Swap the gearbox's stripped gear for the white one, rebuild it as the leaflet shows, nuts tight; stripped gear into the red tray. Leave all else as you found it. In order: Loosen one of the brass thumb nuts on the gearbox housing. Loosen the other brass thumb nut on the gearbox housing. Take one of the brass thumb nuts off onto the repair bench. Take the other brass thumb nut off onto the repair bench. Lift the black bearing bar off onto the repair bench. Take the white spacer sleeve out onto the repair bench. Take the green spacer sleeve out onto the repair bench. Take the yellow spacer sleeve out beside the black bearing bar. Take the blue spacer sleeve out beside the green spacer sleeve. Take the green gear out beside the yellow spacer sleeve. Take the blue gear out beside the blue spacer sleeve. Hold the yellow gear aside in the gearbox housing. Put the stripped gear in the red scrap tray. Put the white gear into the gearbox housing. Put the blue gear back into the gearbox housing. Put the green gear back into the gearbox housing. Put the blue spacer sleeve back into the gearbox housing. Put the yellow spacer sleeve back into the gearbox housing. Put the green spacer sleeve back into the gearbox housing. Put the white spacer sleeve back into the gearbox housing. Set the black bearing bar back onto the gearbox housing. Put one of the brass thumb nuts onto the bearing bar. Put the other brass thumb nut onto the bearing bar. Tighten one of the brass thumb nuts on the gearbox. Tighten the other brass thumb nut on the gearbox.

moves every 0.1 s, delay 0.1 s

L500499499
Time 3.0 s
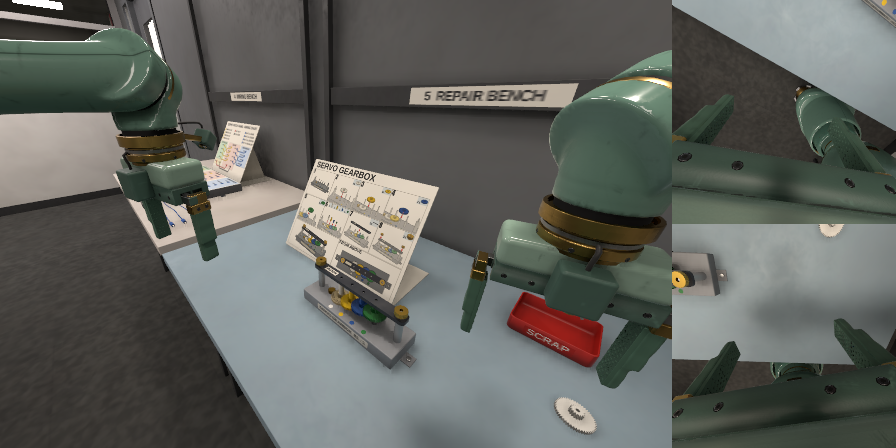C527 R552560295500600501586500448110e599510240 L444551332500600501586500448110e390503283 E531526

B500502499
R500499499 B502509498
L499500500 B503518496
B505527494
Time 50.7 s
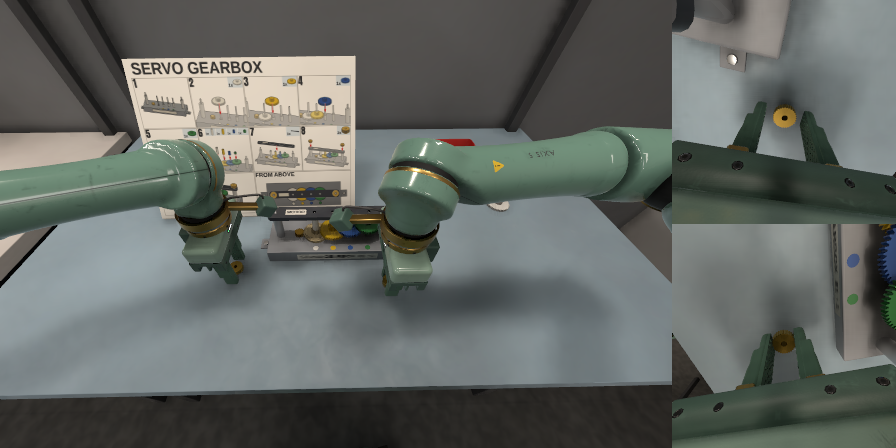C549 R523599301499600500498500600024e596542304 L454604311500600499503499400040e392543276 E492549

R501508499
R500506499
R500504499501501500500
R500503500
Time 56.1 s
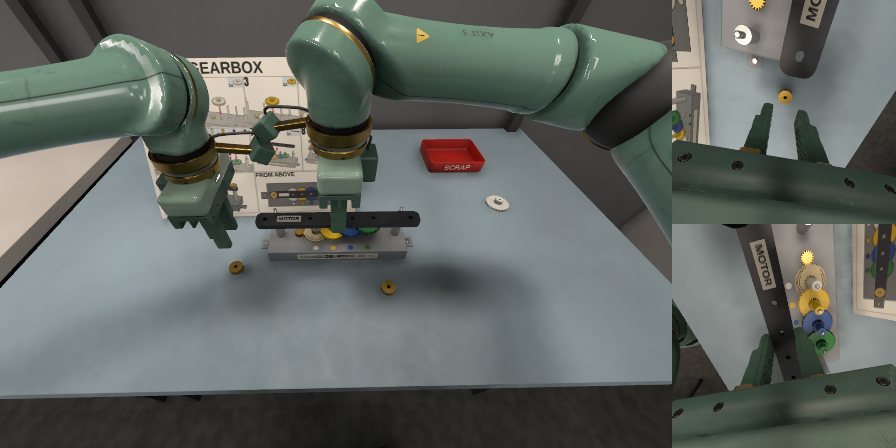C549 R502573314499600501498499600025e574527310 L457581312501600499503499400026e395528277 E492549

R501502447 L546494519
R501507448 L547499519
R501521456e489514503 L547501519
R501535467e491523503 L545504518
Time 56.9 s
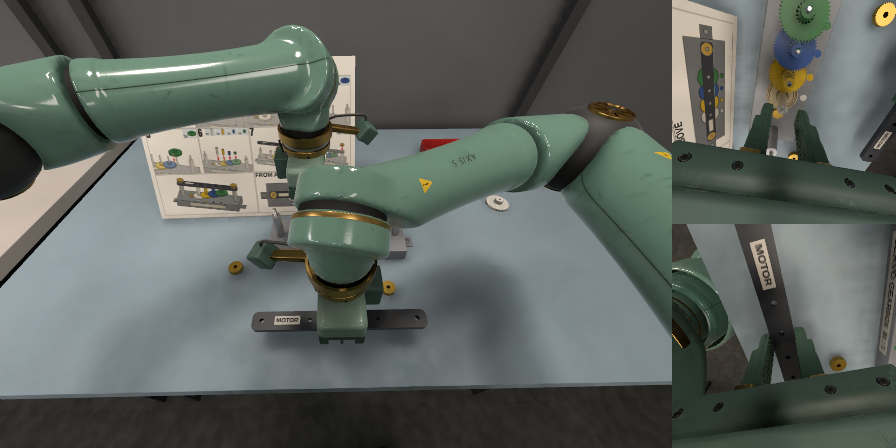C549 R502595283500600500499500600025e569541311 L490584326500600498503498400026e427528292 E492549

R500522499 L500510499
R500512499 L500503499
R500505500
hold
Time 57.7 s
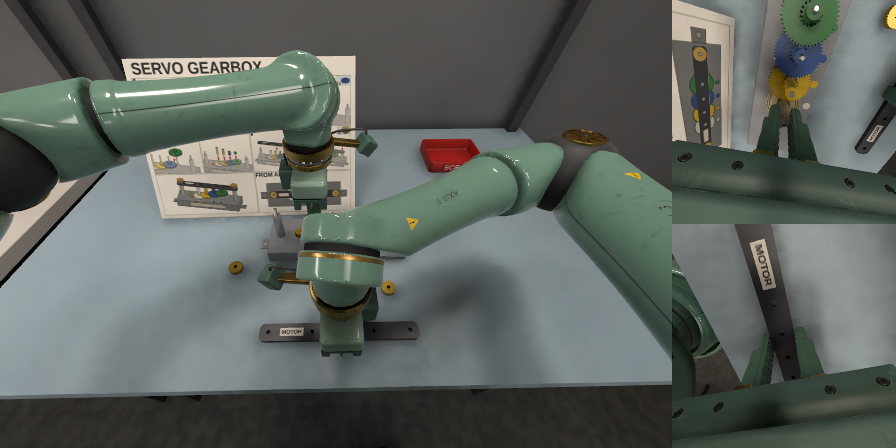C549 R502604283499600500499500600025e569548310 L491587327500600499503499400011e427531293 E492549

hold
R500499499500500500516
hold
hold
hold
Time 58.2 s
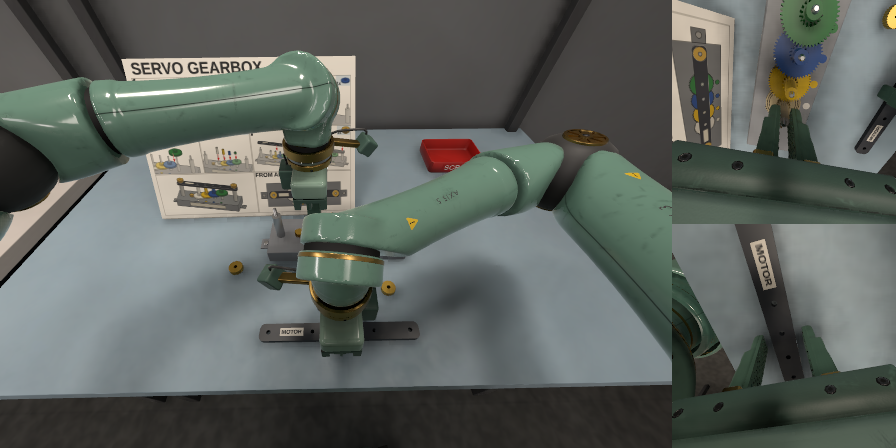C549 R502604283499600500499500600041e569548310 L491587327500600499503499400011e427531293 E492549

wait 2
L500493499
R501498499 L500485499
R501489499 L500472499
R500477500500501500485 L499463499
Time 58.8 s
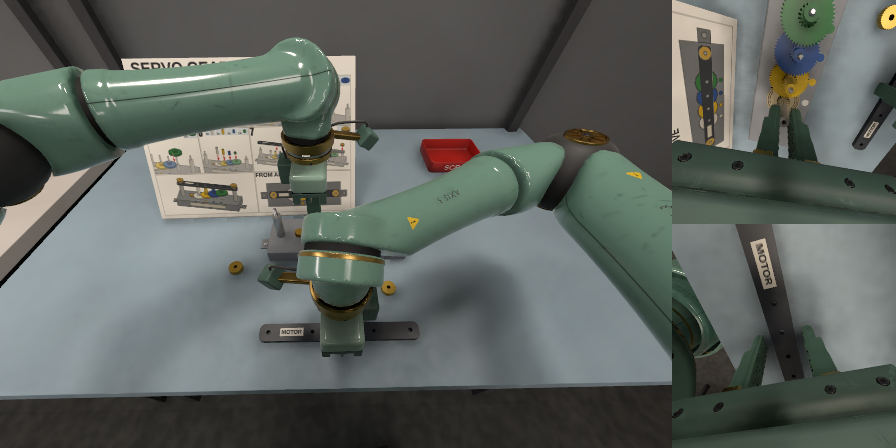C549 R503603283499600500499500600041e569548310 L491583327501600499503499400011e428530292 E492549

R500463500 L494467499
R500454501 L486477499
R502452509 L470488499
R505457519 L455495499
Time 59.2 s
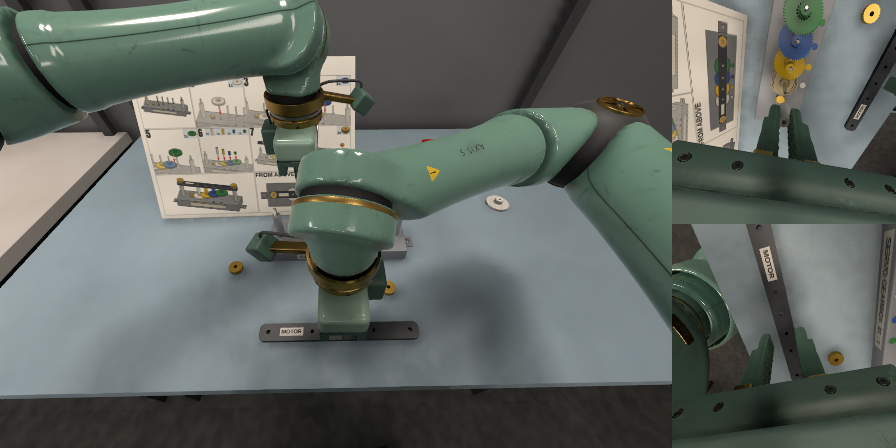C549 R503587283499600500499500600026e569540311 L486571327501600499502499400011e426522291 E492549

R509471533 L447499499
R513486545 L446503499
R516496551 L452515499e463518486
R516499551 L459528499
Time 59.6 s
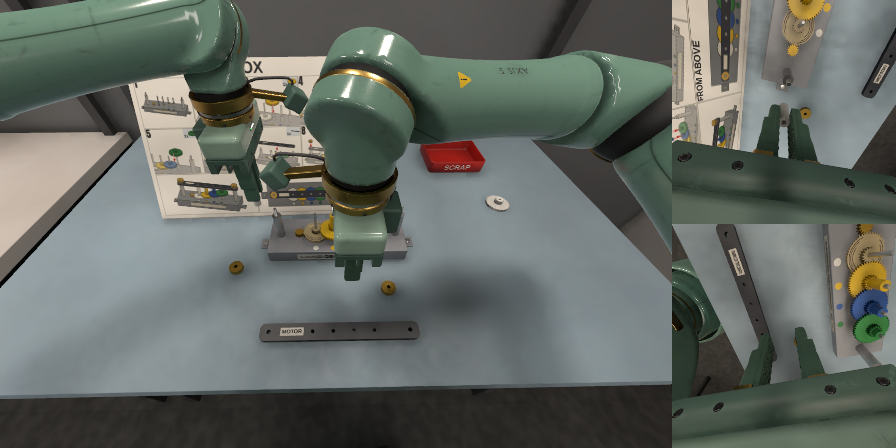C549 R507576299499600500499500600026e577530309 L465572326501600500503500400011e408523285 E492549

R516500552 L473541500
R515501550 L487548499
R513510542 L497545499
R511519532 L500536499
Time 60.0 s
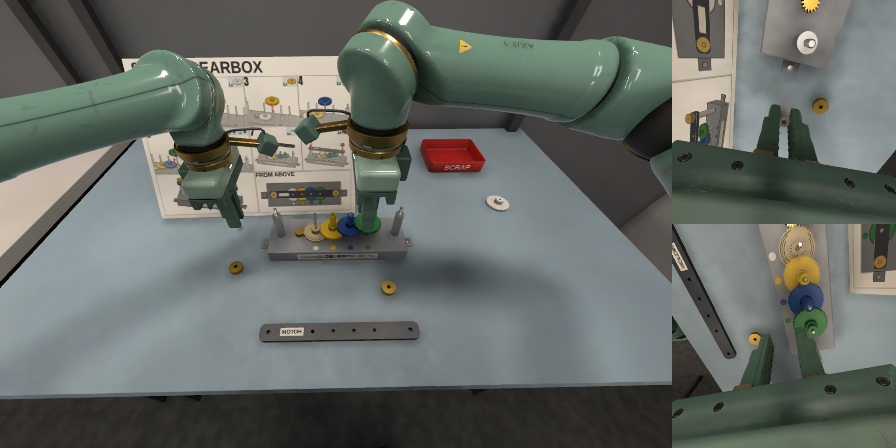C549 R513576318499600499499501600026e584528307 L455587326501600499503499400011e399535281 E492549

R506521518 L500524499
R502518506 L500514499
R500510500 L500506499
R500504499
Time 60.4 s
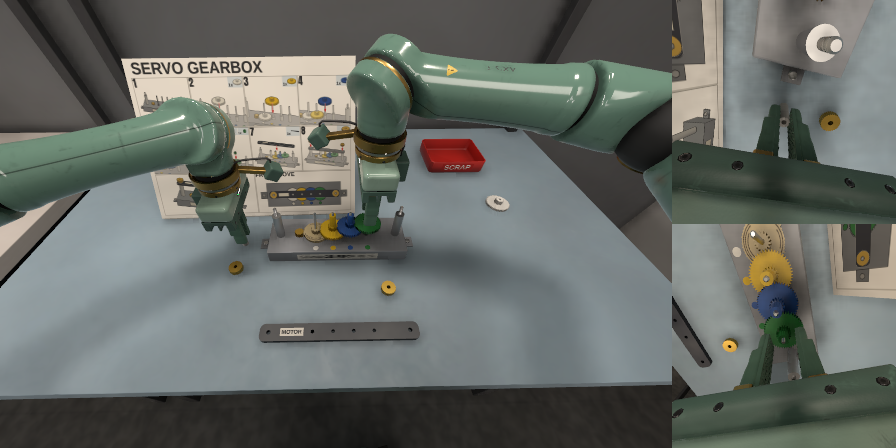C549 R515584327499600500499500600026e585532307 L455599326500600499503499400011e399542281 E492549

hold
hold
R500499499501499500474 L500499500500500500516
hold
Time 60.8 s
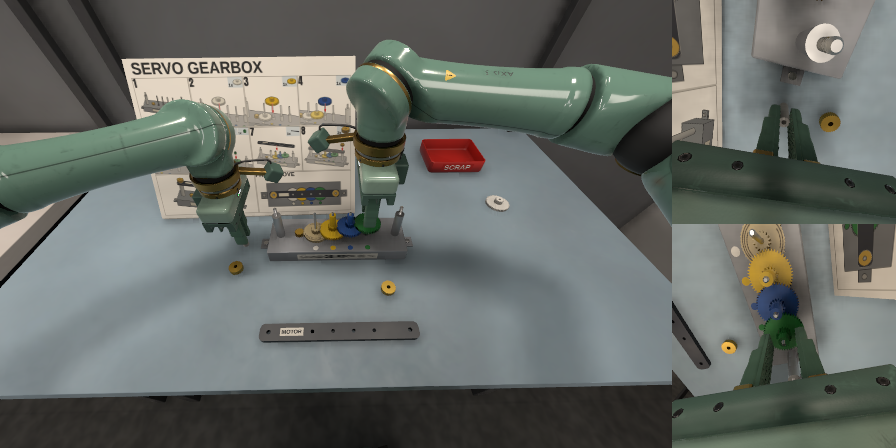C549 R515585327500600500499500600021e585533308 L455599326500600499503499400011e399543281 E492549

R500499499500500500500
hold
hold
hold
R500493499 L500490499
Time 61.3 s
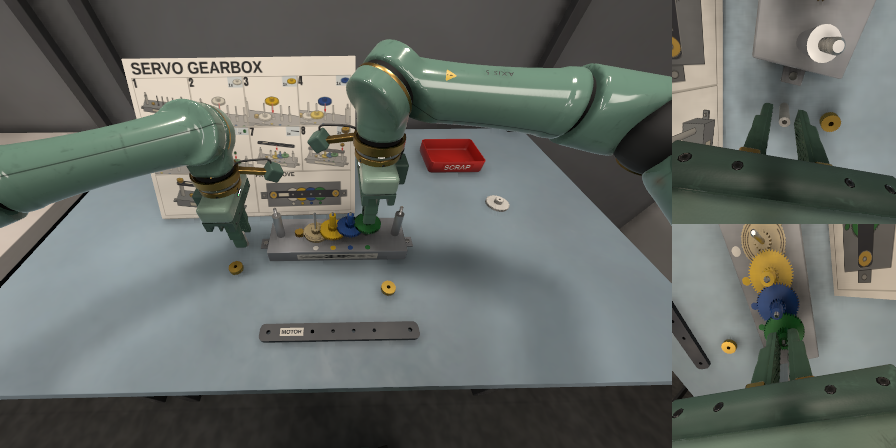C549 R515585327500600500499500600011e585533307 L455599326500600499503499400027e399543281 E492549

R500487499 L500478499
R500485499 L501465499
R501486499 L504458499
R505484500 L516459500
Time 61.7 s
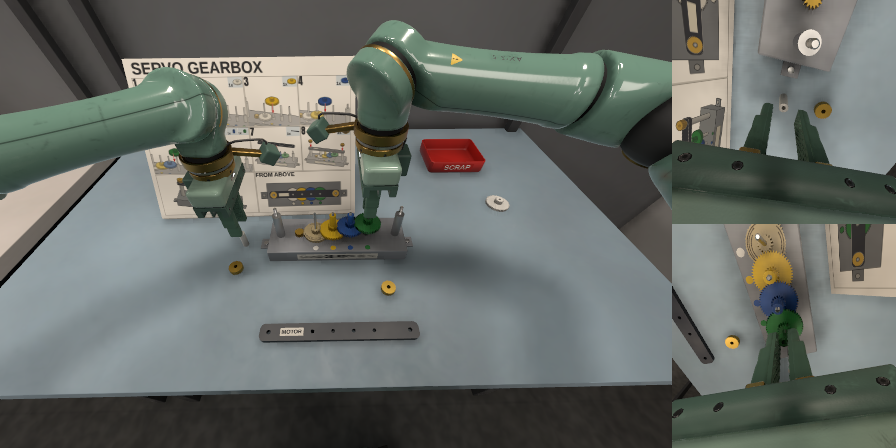C549 R515580327499600500499500600011e585531307 L455589326500600499503499400027e399537281 E492549

R513483500 L529465500
R529488500 L540479500
R543495500 L547492500
R551500500 L551499501
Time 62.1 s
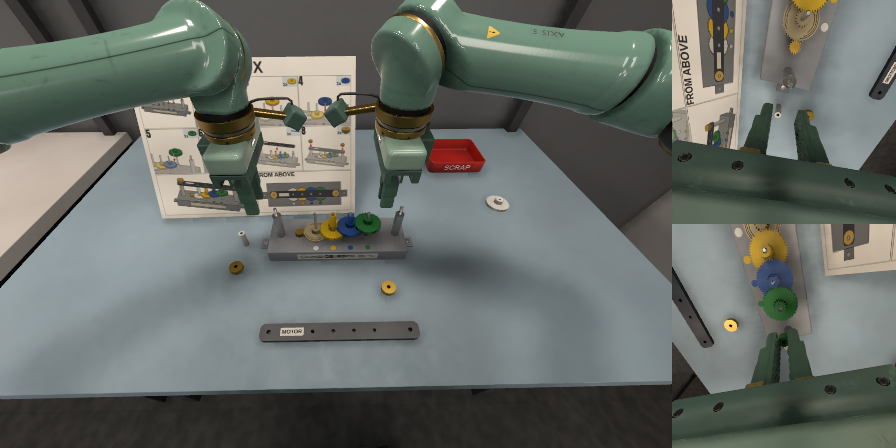C549 R524575327499600501499499600011e591527305 L468577326500600499503499400027e407527285 E492549

R551504500 L551500500
R545516500 L551500500
R535530499 L548502500
R522542500 L536514500
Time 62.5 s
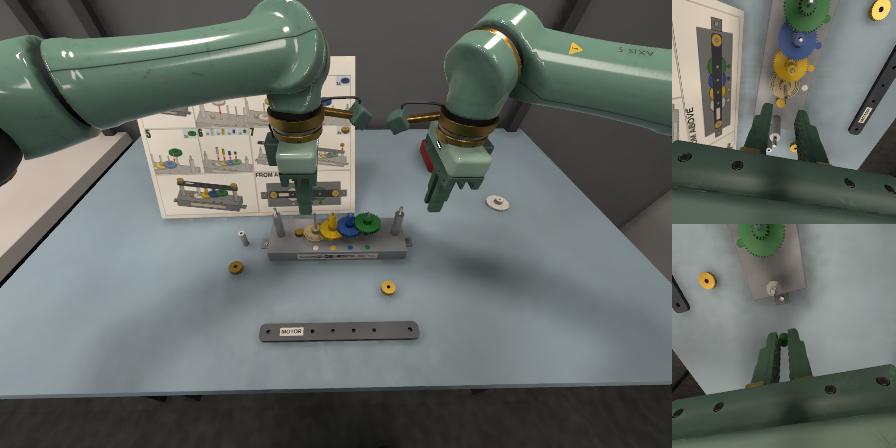C549 R544580327499600501499499600011e608529296 L490577327500600499503499400027e426525291 E492549

R510547500 L522525500
R502542499 L509525500
R500533499 L502518500
R500522499 L500509499501500500500
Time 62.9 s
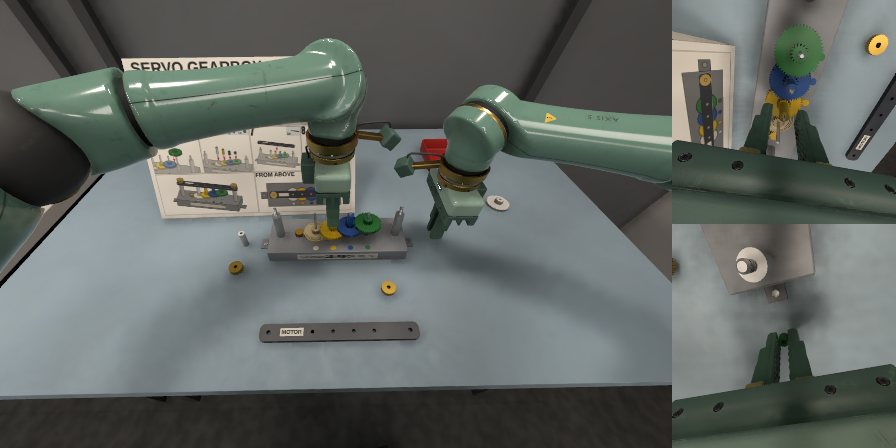C549 R548598327500600500499500600011e612539293 L499586327500600499503499400027e435530293 E492549

R500513499
R500506499
hold
hold
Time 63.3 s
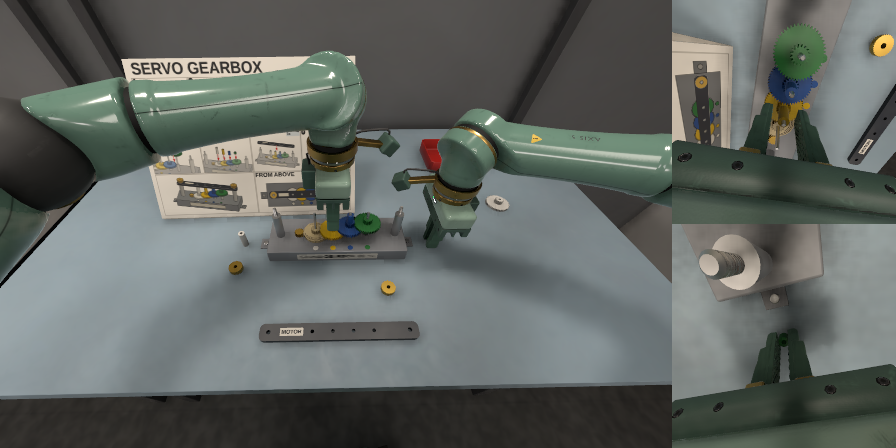C549 R548603327500600501499499600011e612542293 L498587327500600499503499400027e435532294 E492549

L500500500500500500473
hold
L500499499
hold
R500499500500500500516
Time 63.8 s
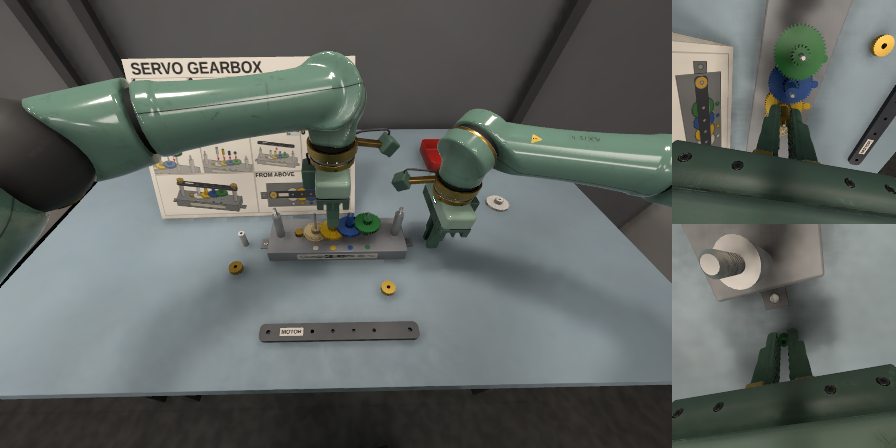C549 R548603327500600501499499600011e612542293 L498587327500600499503499400011e435532294 E492549

hold
hold
hold
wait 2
R499489499 L500493500
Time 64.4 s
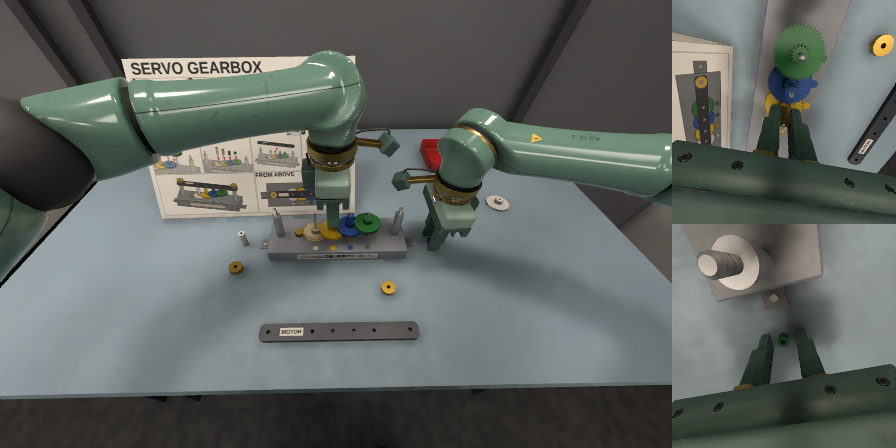C549 R548603327500600501499499600027e612542293 L498587327500600499503499400011e435532294 E492549

R499478499 L500486500
R500464500 L500477499
R499456500 L499472498
R492453499 L495475493
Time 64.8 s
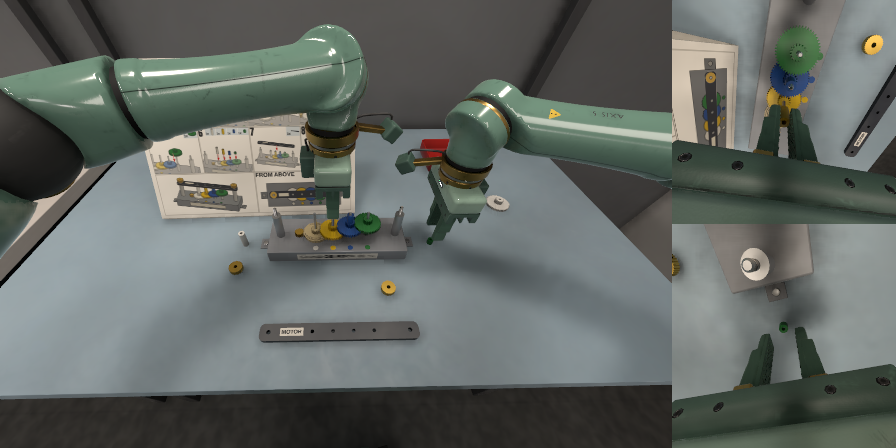C549 R548592327500600501499499600027e612538293 L499580327500600499503499400011e435528293 E492549

R483456499e486476509 L490483486
R468469500e476481516 L482492476
R456484499e465489522 L475497466
R449494499 L470500460
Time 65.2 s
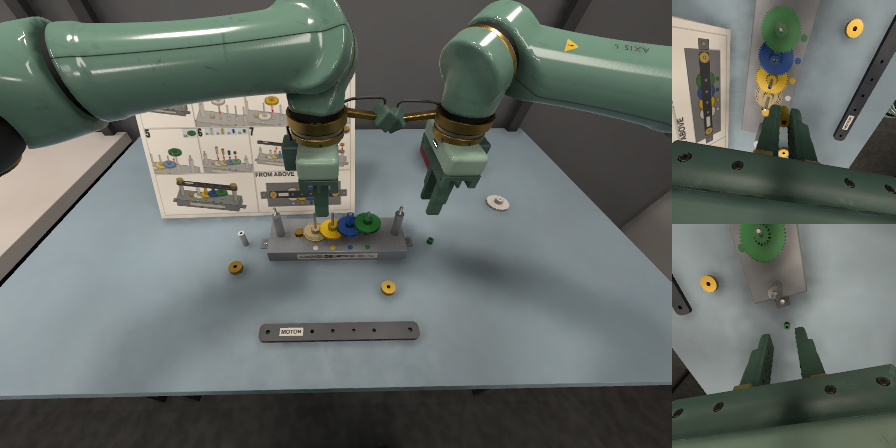C549 R538577327500600501499499600027e606529297 L493574319500600500503500400011e429522291 E492549

R448498498 L470505459
R449501499 L474517464
R451503499 L479529471
R462514499 L487540482
